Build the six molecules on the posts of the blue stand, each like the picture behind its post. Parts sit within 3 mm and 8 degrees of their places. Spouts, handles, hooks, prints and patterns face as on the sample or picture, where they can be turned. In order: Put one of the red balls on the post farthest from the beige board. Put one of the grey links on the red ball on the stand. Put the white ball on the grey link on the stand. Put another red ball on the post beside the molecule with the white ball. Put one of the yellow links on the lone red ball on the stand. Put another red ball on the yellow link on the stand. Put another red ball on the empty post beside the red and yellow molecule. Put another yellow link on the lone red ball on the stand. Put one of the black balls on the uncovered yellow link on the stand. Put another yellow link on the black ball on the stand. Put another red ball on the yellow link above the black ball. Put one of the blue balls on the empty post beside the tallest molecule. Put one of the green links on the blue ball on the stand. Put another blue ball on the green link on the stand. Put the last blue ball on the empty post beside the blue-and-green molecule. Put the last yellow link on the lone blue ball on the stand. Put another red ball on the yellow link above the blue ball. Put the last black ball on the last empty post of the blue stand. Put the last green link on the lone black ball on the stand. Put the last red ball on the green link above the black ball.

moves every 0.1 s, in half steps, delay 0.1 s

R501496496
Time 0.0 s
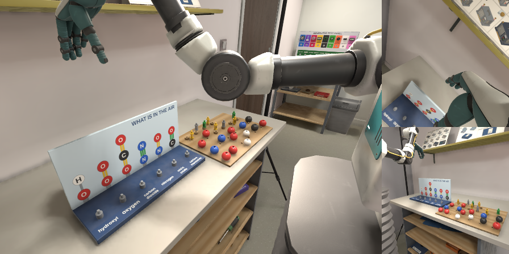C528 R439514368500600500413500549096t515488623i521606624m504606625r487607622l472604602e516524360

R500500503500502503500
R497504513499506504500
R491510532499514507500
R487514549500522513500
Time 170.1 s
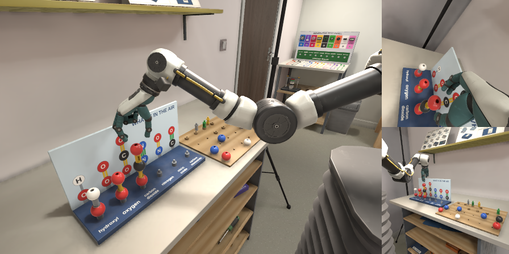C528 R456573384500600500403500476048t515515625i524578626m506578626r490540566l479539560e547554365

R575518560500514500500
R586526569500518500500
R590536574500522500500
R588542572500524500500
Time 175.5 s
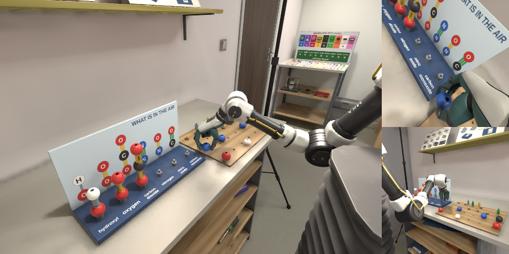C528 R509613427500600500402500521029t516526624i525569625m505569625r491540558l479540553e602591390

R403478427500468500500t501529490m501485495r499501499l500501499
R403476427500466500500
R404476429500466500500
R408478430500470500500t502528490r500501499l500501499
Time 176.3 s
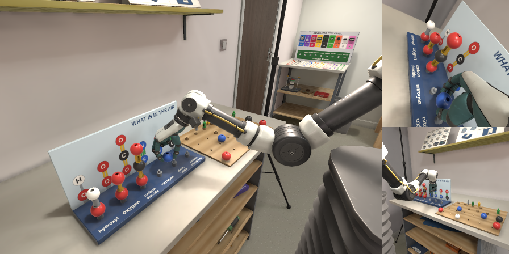C528 R473606401500600500402500482029t515526624i524569625m506569625r490542556l478542551e566577374

R464498475
R480500485
hold
R499496496
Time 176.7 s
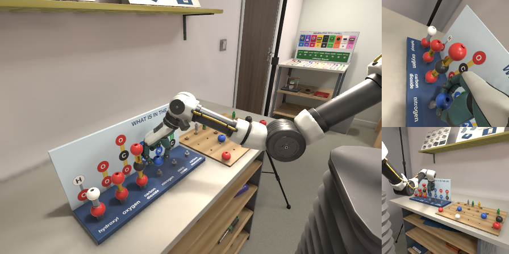C528 R467606397501600500402501480029t515525624i524569625m506569625r490543556l478542551e560572372

hold
hold
R503506495
R505514493
R506522495
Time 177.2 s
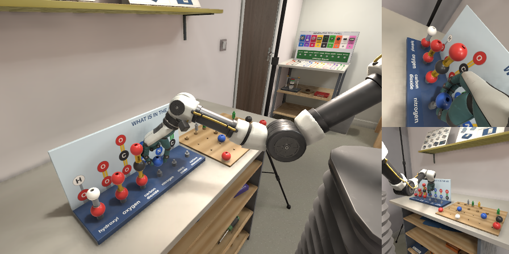C528 R467607397500600500402500480029t515525624i524569625m506569625r490543556l478542551e560572371

R503524497500500503500
R502522499
R502514499
R500508497
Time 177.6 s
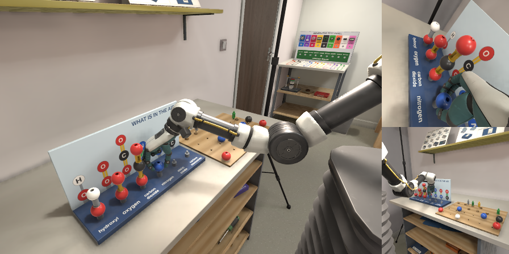C528 R467612397499600500402499480029t515525624i524569625m506569625r490543556l478542551e562573371

R502510496
R500510497
R500508497
R502504499
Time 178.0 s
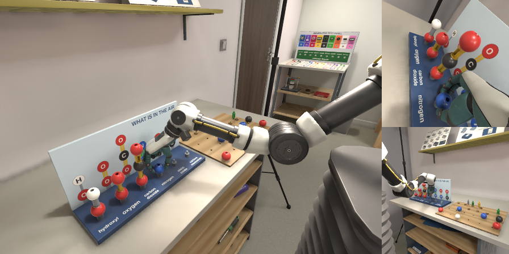C528 R467615397500600500402499480029t515525624i524569625m506569625r490543556l478542551e562574371

hold
Rt502528491
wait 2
Rt501514497i499493499m500493498
R502498496t500499500i500499500m500499500
R502496496t500498500i500502500m500502500
R502494496t500496500i500504500m500504500
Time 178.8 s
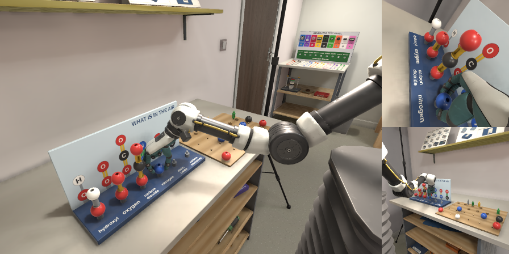C528 R467615397499600500402499480032t515523625i524569625m506570626r490543556l478542551e562574371

R503484497t500495500i500506500m500506500r500499502l500499501
R502472499i500506500m500505500r500498506l501498505
R505460503t500498500i500502500m500502500r500498506l500499503
R510454509r500498504l501498505
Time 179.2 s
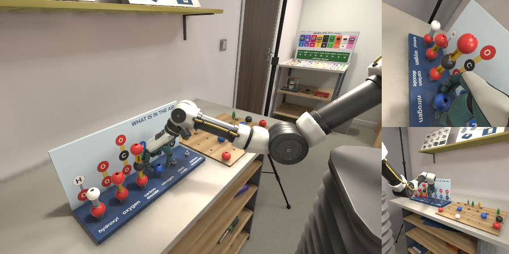C528 R467612397499600500402499480043t514518625i524576625m506576626r490541559l478540554e562574371

R527454527502504499500r500500504l500499504
R544460547502508499500r500500504
R562468568500512500500l500500502
R571474579500514500500m501500500r500500502l500500502
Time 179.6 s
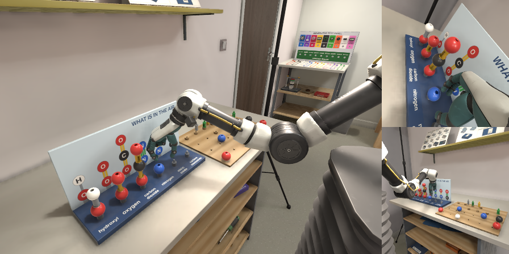C528 R473604403500600500401500484042t514518624i524575625m506575626r490540565l478539558e564575374

R573480588499518498500
R573484591499522498500
R571490595500526500500l501500500
R569494596500528500500
